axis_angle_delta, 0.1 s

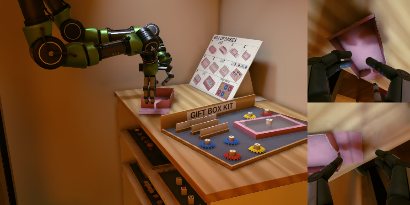R 519 -85 76, -1 0 -100, -44 -90 0, 79, tips 0 -48 145, 12 47 146, -12 47 146. L 609 95 74, -13 -5 -99, 56 -83 -3, 29, tips 0 24 129, 12 -22 130, -12 -22 131. Base. Camera 174 -1280 413, 27 92 -28, 96 -29 -3

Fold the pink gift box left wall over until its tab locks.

right position: 0.0 0.0 0.0; gripper: 7.9; thumb: 0.0 -0.1 0.0; middle: 0.0 0.0 0.0
left position: -0.9 -1.7 -0.1; rotation: -0.19 0.08 0.98 16.9; gripper: 2.9; thumb: 0.0 0.0 0.0; index: 0.0 0.0 0.0; middle: 0.0 0.0 0.0
base: 0.0 0.0 0.0
